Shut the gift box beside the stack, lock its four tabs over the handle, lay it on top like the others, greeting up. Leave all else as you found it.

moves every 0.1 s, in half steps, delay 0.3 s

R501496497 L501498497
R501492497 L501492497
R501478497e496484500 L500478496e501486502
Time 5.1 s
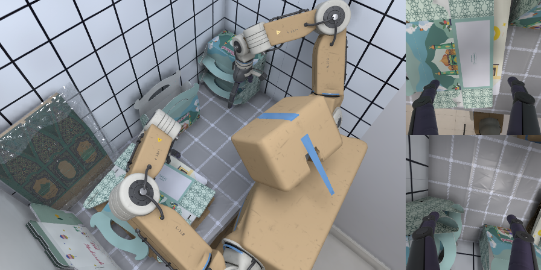C558 R531727436500600500443500418126t500426646i500574647e587643430 L463741362500600500557500582126t500575646i500426647e460663309

R501462497e496466500 L500462496e501472502
R500450496e495456498 L501450497e503462503
R500446496e497456497 L503446497e508458503
R501448497e495458498 L501448497e505458502
R501454497e494460501 L501456497e503462503
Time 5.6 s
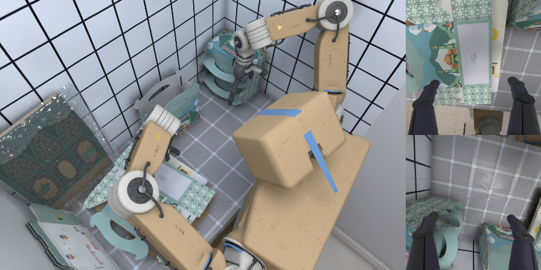C558 R531720436500600500443500418126t500426646i500574647e587637430 L463734362500600500557500582126t500575646i500426647e460657309

R501454497e494460501 L501458497e503464503
R500454496e494460501 L501456497e503464503
R500466496e493464505 L500466496e500468504
R501482497e492476508 L500482496e497482503
hold
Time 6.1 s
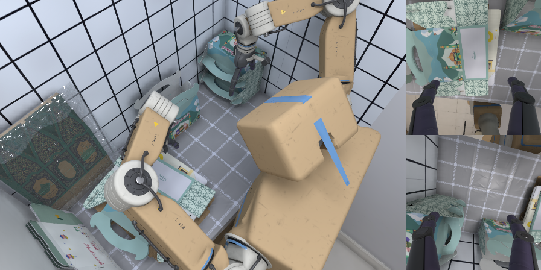C558 R531707436500600500443500418126t500426646i500574647e587625429 L463721363500600500557500582126t500575646i500426647e462646309

hold
hold
hold
hold
B500503495
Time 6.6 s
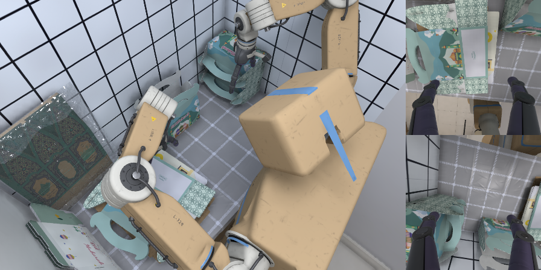C558 R531706437500600500443500418126t500426646i500574647e587622430 L463720362500600500557500582126t500575646i500426647e461644309

B499509484
B498516470
R499494494 B498524455
B498531443
B498536435
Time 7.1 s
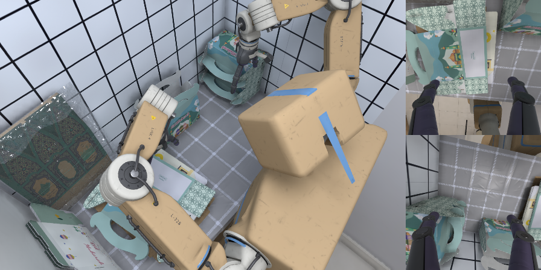C558 R535706435500600500439500421126t500426646i500574647e590622425 L463720364500600500561500579126t500575646i500426647e459644310

B498539428
B498541425
B498541425
B498539430
B498534438
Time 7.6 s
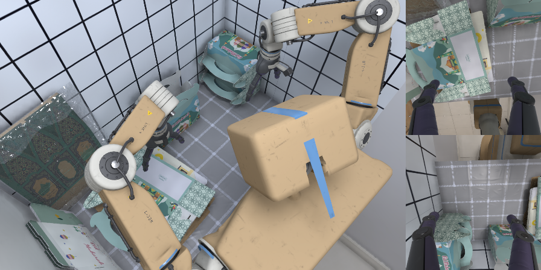C558 R552705421500600500422500437126t500426646i500574647e603622399 L465720369500600500578500563126t500575646i500426647e448644319

B498530446
B498522459
B498514474
B499506489
hold
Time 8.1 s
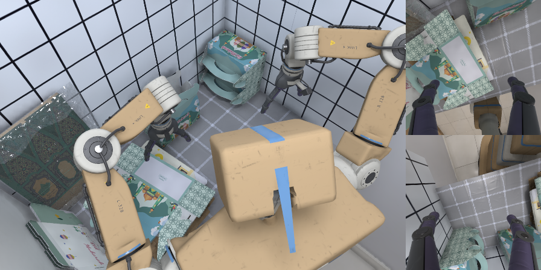C558 R563705405500600500410500455126t500426646i500574647e609622373 L468720373500600500590500544126t500575646i500426647e441644328

hold
hold
hold
R548476470496508506500e557512482 L494496496501492497500t500495500i500506500
R599458446492518512500e615524453 L491494500502482495500t500491502i500506502e492492492
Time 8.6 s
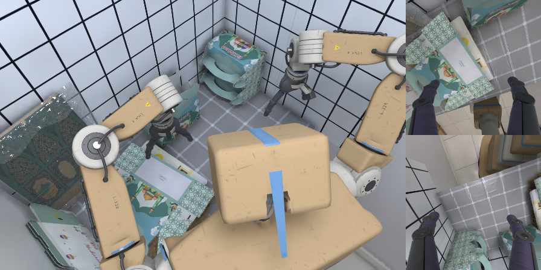C558 R565706404500600500410500457126t500426646i500574647e609622371 L468720374500600500590500543126t500575646i500426647e440644329

R629454431487526521500e637532419 L493492499501472493500t500486504i500521505e486488488
R632458428483530527500e621532391 L488490498500468491500t500497499i500504499e482490488
R609472433482530534500e599540392 L485492500502466488500t500501498i500500498e477494488
R579486442482530538500e580550407 L481492502502464488500t500503498i500495497e477494486
R546502454483528540500e561556430 L483492501502464488500t500499499i500499498e477494486
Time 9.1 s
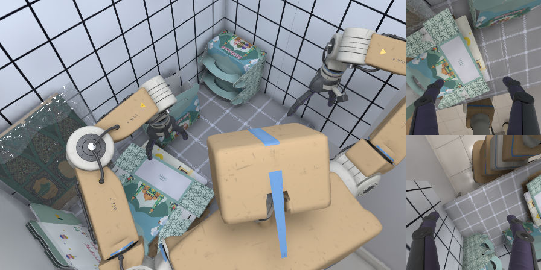C558 R589697392484598493405483474126t500426646i500574647e637629354 L467718374505600501581496558105t500563649i500441650e437642326

R519514463481528543500e551564445 L486492502502464488500t500488502i500519502e476496484
R490524476483526540500e548586475 L486492502502464490500t500498500i500501500
R468528487483522536500 L486492502502464490500
R446532497483518531500 L485492500502464488500
R430534504482516529500 L485492500502464488500t500502499i500496499
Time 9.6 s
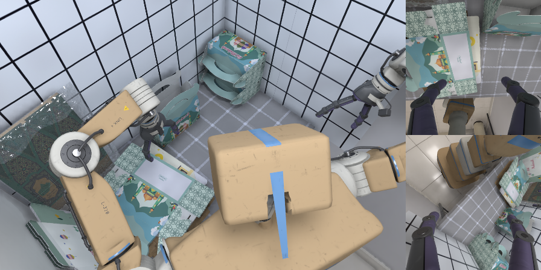C558 R598699381445583488416445503126t500426646i500574647e655648336 L463717376514599505557488581097t500559648i500445648e430641322

R417532510482516523500 L485492500502464488500
R411530517481514517500 L487494499502466490500
R405526522480514509500 L487496499502464490500
R402522525479512502500 L489496500500464489500
R395518530479512496500 L489496500500464489500
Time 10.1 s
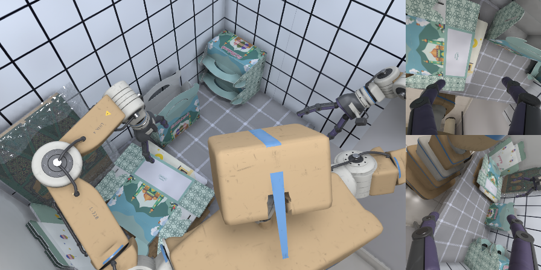C558 R579708383426565484433430526126t500426646i500574647e660666343 L459715377520597513525482595109t500563646i500437647e421644318

R394512533478510490500 L491496500502466488500
R394506533479510483500 L490496498502466490500
R392500532481510476500e379532639 L488496498502464488500
R391496530483510470500e365490621 L488496498502464488500
R389492531485512465500e356450599 L490496498502464488500
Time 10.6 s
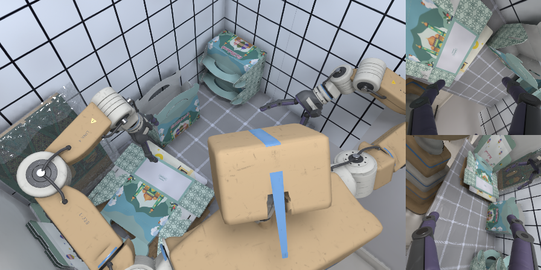C558 R552712392428566477433442545126t500426646i500574647e645680375 L457715378524595521491481598109t500563646i500437647e415648314

R387492527488514462500e347426575 L490496498502464490500
R383492527491514460500e334404550 L490496498502464490500
R380494524499516461500e332398520 L490496498502466488500
R374496522506520465500e326400490 L491496500500466489500
R365502519514522472500e323416468 L493498499500464489500
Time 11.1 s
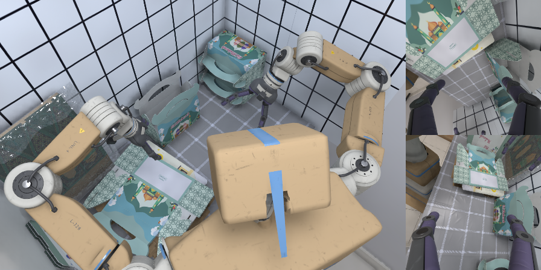C558 R522712399449582472424473559126t500426646i500574647e606666398 L454714378524592531457482588110t500563646i500437647e409651310

R363508516522522480500e329450452 L493496499502464490500
R378514509524520490500e355484452 L493496499502470490500
R401516503523516497500 L496496500501476493500
R442508501515510500500
R478502501 L504498498500496500500
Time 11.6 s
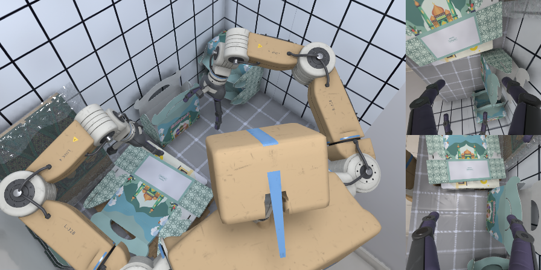C558 R489714405467594490430483570126t500426646i500574647e563649390 L451714379522589539431486571110t500563646i500437647e406654307

hold
L504498498
R503498497501500502500
hold
L503496497
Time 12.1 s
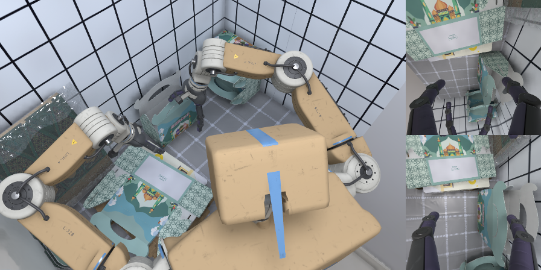C558 R481716405467594497433479571126t500426646i500574647e555650386 L451714379521589541426487566110t500563646i500437647e405654307

L505494496
hold
hold
hold
B501497500
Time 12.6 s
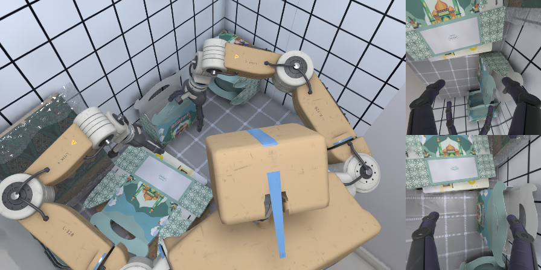C558 R481716405467594497433478571126t500426646i500574647e555650386 L451714379521589541426487566110t500563646i500437647e405654307

B506487500
B512473502
B518461503
B521453503
B521453503
B518460503
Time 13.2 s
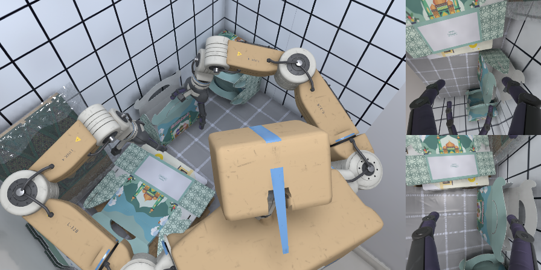C558 R485716411467594497433478571126t500426646i500574647e563650395 L456714384521589541426487566110t500563646i500437647e413654316

B513471502
B506486501
hold
hold
hold
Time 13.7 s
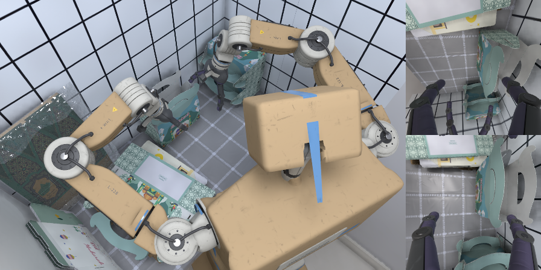C558 R499716428466594497432478570126t500426646i500574647e574650410 L470714401520589541425487565110t500563646i500437647e425654328

hold
L505498502
hold
hold
hold
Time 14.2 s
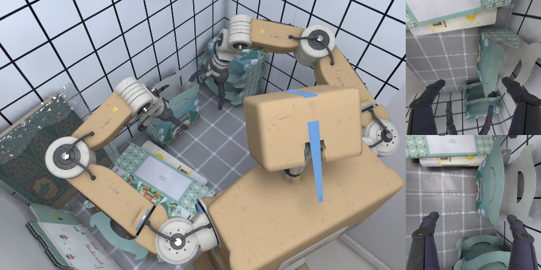C558 R499716428467594497432478570126t500426646i500574647e574650410 L470714401521589541425487565110t500563646i500437647e425654329

hold
hold
R486504513 L482502514
R468512527 L463512529
R459532535 L455532537
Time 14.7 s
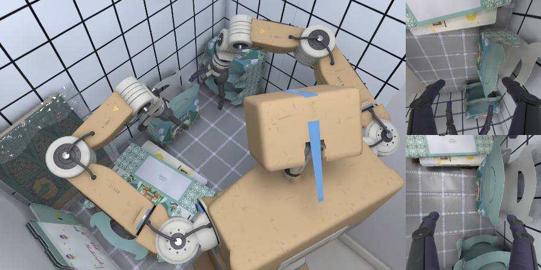C558 R499716428467594497432478570126t500426646i500574647e574650410 L470714401521589541425487565110t500563646i500437647e425654328

R459550537 L459550537
R475566528 L470568526
R493572518 L482574510
R511568515 L489566494
R521552517 L483550481
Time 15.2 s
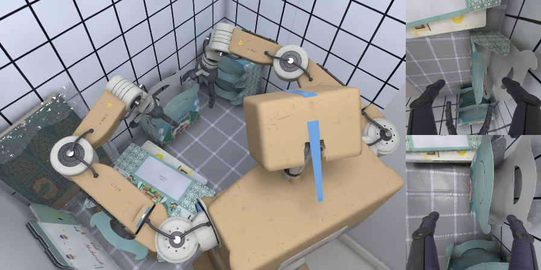C558 R489727436467594496432479570126t500426646i500574647e557661400 L459725410521589540426488566110t500563646i500437647e425661331

R532530523 L476528469
R541514530 L468512461
R541508530 L469506463
R534510524 L474508470
R523506514 L484506483
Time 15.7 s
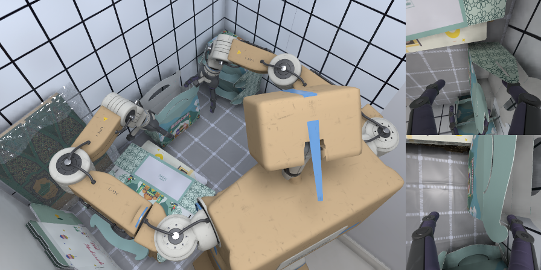C558 R494739443467594497432478570126t500426646i500574647e559668405 L453737404521589541425487565110t500564646i500437647e419668325

hold
R499490487 L512490508
R487478475 L526478519
R486462473 L531462526e524472535
R495452483 L532452528
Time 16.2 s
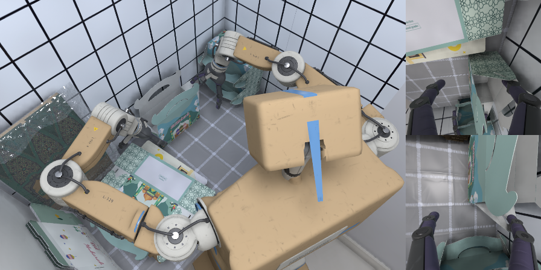C558 R497740447467594497432478570126t500426646i500574647e561668407 L450738401521589541425487565110t500563646i500437647e417669322

R508452492500502504500 L530436529499500498500
R520462502501504506500 L524424531
R534482507503506507500 L510428539498502496500
R539498509505508511500 L494446546498504494500
R537512506506510513500 L478470549499504492500
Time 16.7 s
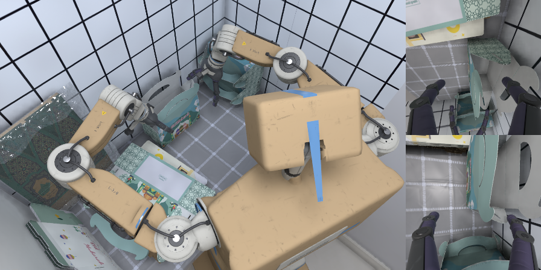C558 R496730444464593498434477571126t500426646i500574647e563662407 L457724409522589540425488565110t500563646i500437647e424660330

R530520500506510513500e579520542 L470490548498504490500
R522522490505508511500e563522529 L474516535499504492500
R516522487504506509500 L482534519499504492500
R512518486503506507500 L492544506499504492500
R508510488503504507500 L497540499499502494500
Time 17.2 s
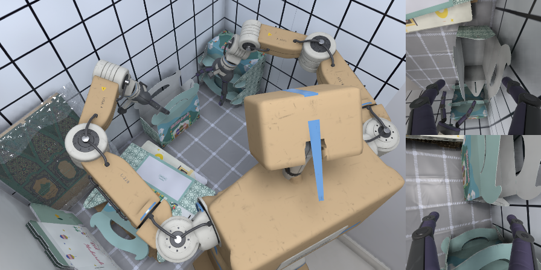C558 R503733446455589506443466575126t500426646i500574647e585665420 L452719421530588537427496569110t500563646i500437647e433657340

R505504491 L498524496
hold
hold
hold
L503498497
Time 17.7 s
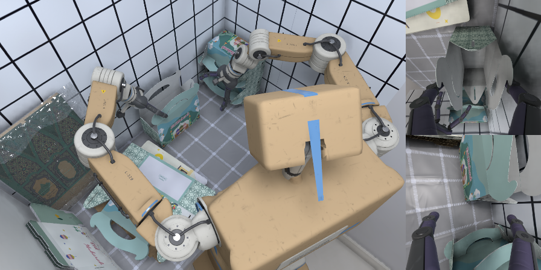C558 R505736444451587509447462576126t500426646i500574647e591668422 L450727422535587535429500570110t500563646i500437647e433662342

hold
R505496496500502500500
hold
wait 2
Rt500512500i500488500 L503500497t500486500i500511500
R501498497501500502500 L503502497499502498500
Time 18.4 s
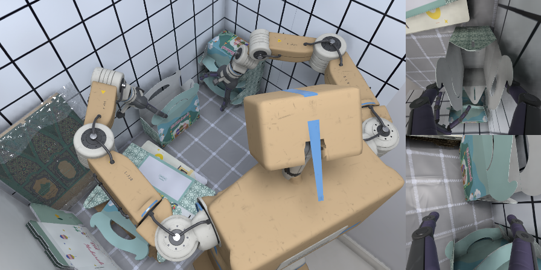C558 R505736444451587510448462576126t500426646i500574647e591668422 L450727422535587536429500570110t500563646i500437647e433663341

R499498498t500511499i500489499 L503502497i500511500
R499500498501502502500t500507499i500491499 L505500496t500496500i500511500
R499500498501502502500t500506500i500496500 L506500493t500498500i500512500
R499500498501502502500t500501501 Lt500497500i500511500
R497502499502502504500t500496501i500496501 L504498494t500494500i500512500
Rt500500499i500498500 Lt500492500i500512500
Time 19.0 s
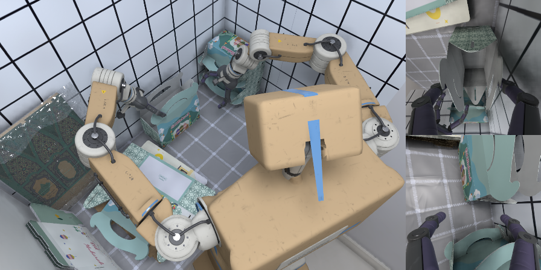C558 R505736444450586510448461576100t500441646i500558646e592669422 L450728422536587535429501571081t500550646i500452647e433663342

R499500498501502502500t500500499i500499500 L503498497499502498500t500491500i500512500
R499500498501502502500t500503500i500497500 Lt500491500i500512500
R499502498t500501500i500501500 Lt500489500i500513500
R499500498501502502500t500503500i500497500 L503498497497500499500t500488500i500512500
R497500499502502504500i500501500 L503500497t500488500i500506500
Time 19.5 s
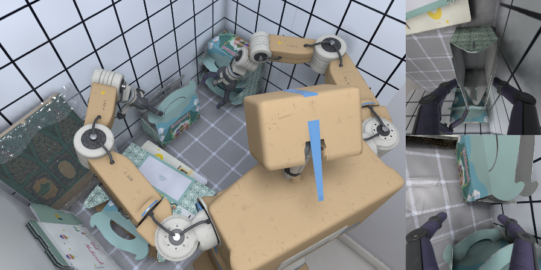C558 R503737444449585512451460577098t500441646i500555647e592670423 L451728422537586534430501571055t500540646i500468647e433663342

L503500497499502498500t500488500i500505500
R499500498 L501504497499502498500t500498499i500505498
R498500496501500502500 L501508497t500499499i500506498
R493500488 L503518497t500500499i500507498
R483500477 L500528496t500498500i500505500
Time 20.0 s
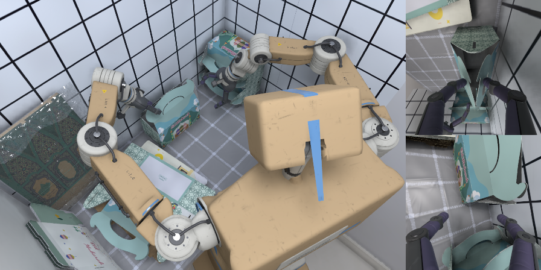C558 R503738445447584513452458577094t500444646i500555647e592671423 L451729422538586533431503572026t500523646i500480647e434663343

R472502466 L500536496
R464504461 L500538496
R459504465 L503536497500500500500
R457506471 L503530497t500499500i500503499
R462510484 L503526497i500503499
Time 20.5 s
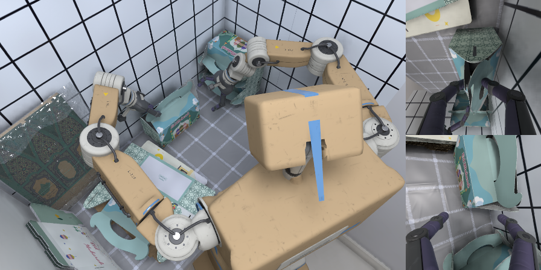C558 R498739440447584513452458577094t500444646i500555647e588673422 L450735422538586532431504572021t500523645i500485646e434668344

R470514496 L503522497i500503499
R479514502 L503520497i500498500
R486514504 L503514497
R493512503 L503510497
R497508503 L504508498501498502500
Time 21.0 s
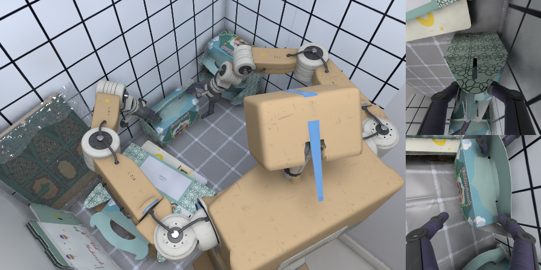C558 R488742435447584513452458577094t500444646i500555647e578675418 L450743422539586532431504572016t500521645i500488645e434672344

R499504503
R499500503 L503502497503498501500
R500498500
L503498497501500502500
hold
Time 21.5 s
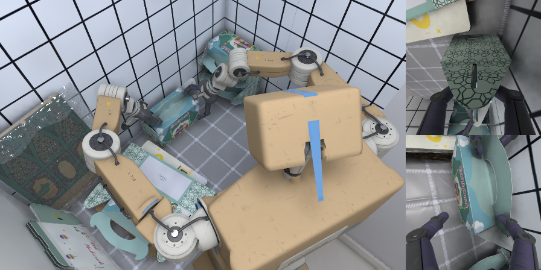C558 R485745437447584513452458577094t500444646i500555647e576677417 L450746422538587533430503571018t500521645i500486645e433674343

hold
hold
R525486493502502499500
R549474492e541478519 Li500498500
R564470503 Li500495501
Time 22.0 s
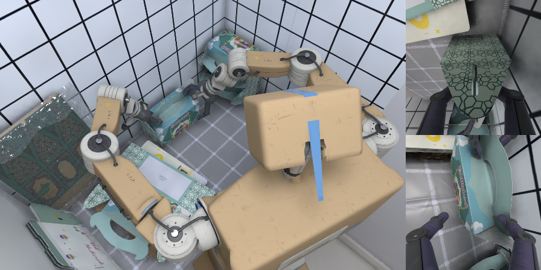C558 R485745437447584513452458577094t500444646i500555647e576677417 L450746422537587534430502571018t500521645i500486645e432674343

R566472522500500500500 Lt500500501i500494501
R555486537 Li500494501
R536498543 Li500494501
R509508535
R486512519 Li500496501
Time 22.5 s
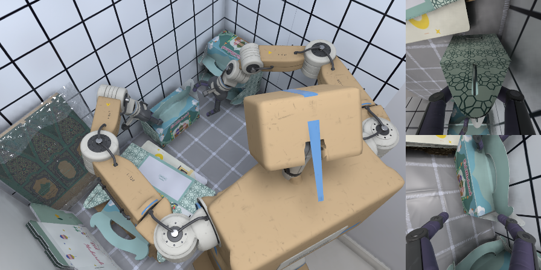C558 R498740439447583515453457577094t500444646i500555647e590673422 L450746422537587534430502571022t500521646i500482646e432674343

R472512495 Lt500501500
R468508477
R473502473
R482498477
R489496485
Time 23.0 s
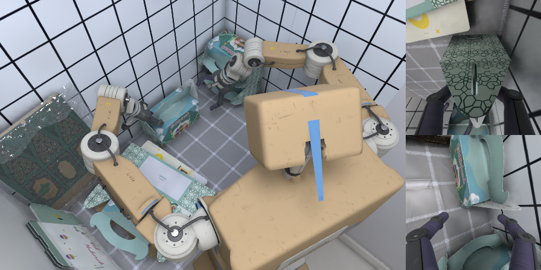C558 R496743445447584514453457577094t500444646i500555647e585675421 L450746422537587534430502571026t500521646i500479646e432674343

R495496489 L503494497
L496478495503498501500
R500498496 L489454494503498503500i500499500
L481430482502498504500i500501500
L475416467501498506500i500502500
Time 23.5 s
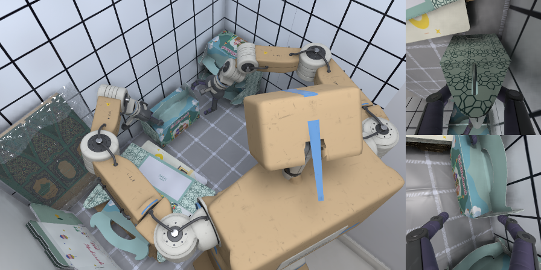C558 R492743441447584515453457577094t500444646i500555647e582675420 L450745422537587534430502571027t500522646i500477647e432673342

L467420458500496509500
L460438452500496511500
L459470450501496513500
L463502455500494515500
L476530469499496513500
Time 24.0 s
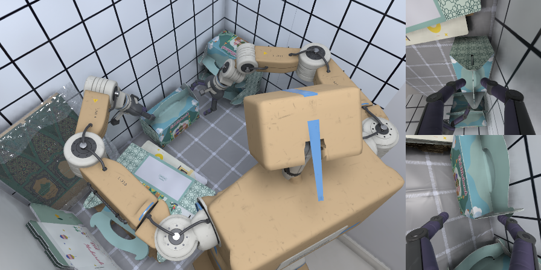C558 R492743440447584515453457577094t500444646i500555647e582675420 L442727415530588537428496569027t500522646i500478647e425662333

L491550484500498511500
L507546501
L516530511
R504496498 L522516515
L522506516
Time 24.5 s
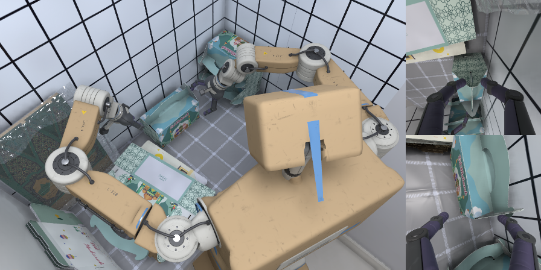C558 R492743440447584515453457577094t500444646i500555647e582675420 L435733408519590538426488566026t500522646i500479647e420665327

L523500518500498500500e517496525
L523496518
R503498497 L520496515
R500498496 L519498514
R496498491 L516500511
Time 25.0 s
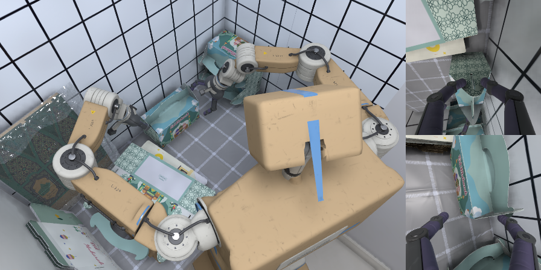C558 R492743440447584515453457577094t500444646i500555647e582675420 L440737412519590538426488566026t500522646i500479647e424666332

R493496490 L513498510
R493496490 L511498506
R497496493i500500499 L508498503
R508498503 L499494492
R522496515 L488486483i500500499
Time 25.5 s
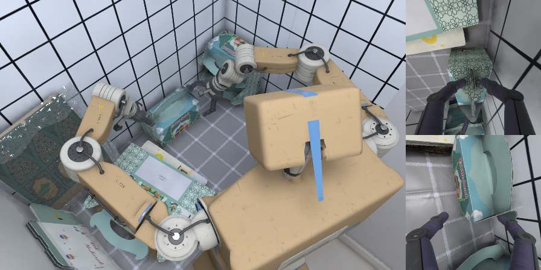C558 R491743439447584515453457577095t500444646i500555647e581675419 L443737416519590538426488566026t500522646i500479647e426666335

R543492519e532490513 L489466485
R559486510501498497500 L499448494
R575480483501484487500 L515442509499502498500i500500501
R583476451500468474500 L527448521499504494500
R604468422500450461500 L541466539499504487500
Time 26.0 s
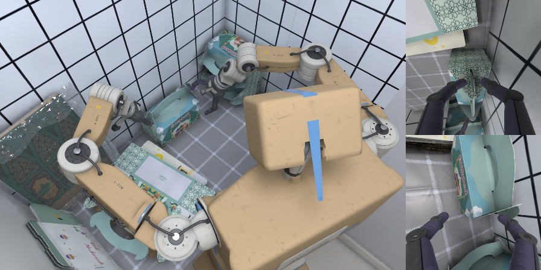C558 R496742442448584515453457577094t500444646i500555646e588673422 L441733414519590539426488566026t500522646i500479646e425663333

R622466404501438452500e520428491 L555488552498504486500
R633462395501432447500i500500501e510404478 L563508560498506486500
R632464397501436447500e497388462 L561520556499506487500
R616468411499444452500e487404460 L550530546500504491500
R590476431499456461500e483436466 L532536530502502495500
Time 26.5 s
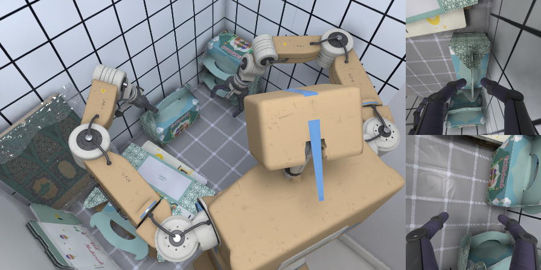C558 R523736424471596501417475550095t500444646i500555646e596657421 L451725424529589536427495569026t500522646i500479647e437661345

R550484459499476477500e482466477 L517524514
hold
R503496497498498494500
hold
hold
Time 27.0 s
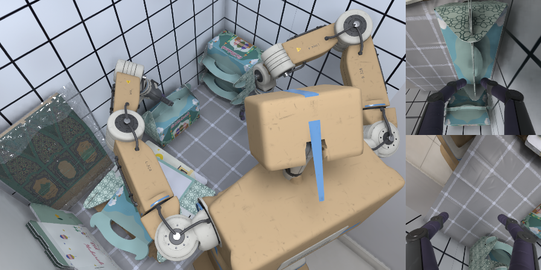C558 R546730407502600498401503515095t500444646i500555647e596641414 L461732434535587535430500571026t500522646i500479647e448666354

hold
hold
R501498497 L501498493
L500498491
hold
hold
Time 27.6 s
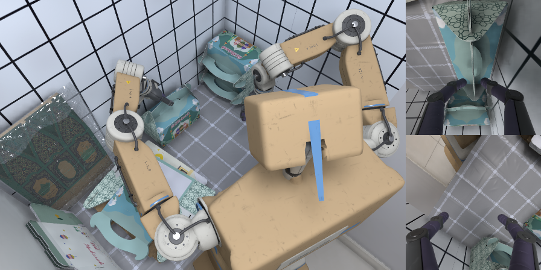C558 R547730407504600497401505514095t500444646i500555647e595641414 L461732434535587535429500571026t500522646i500479647e447666353

hold
L506506498499500498500t500495500i500506500
L509514500
L508516503t500495500i500506499
R501498497 L507510501t500495500i500506499
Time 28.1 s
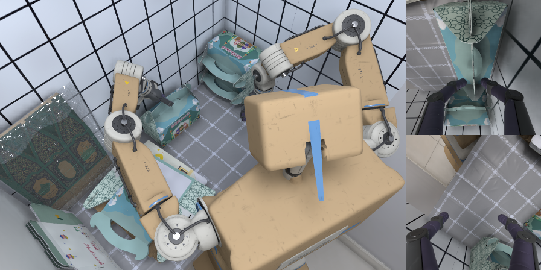C558 R547730407504600497401505514095t500444646i500555647e595641414 L461732434535587536429500571026t500522646i500479647e447666353

L504504498t500495500i500506500
L502500495t500495500i500505500
Lt500495500i500505500
Lt500495500i500505500
Lt500495500i500505500
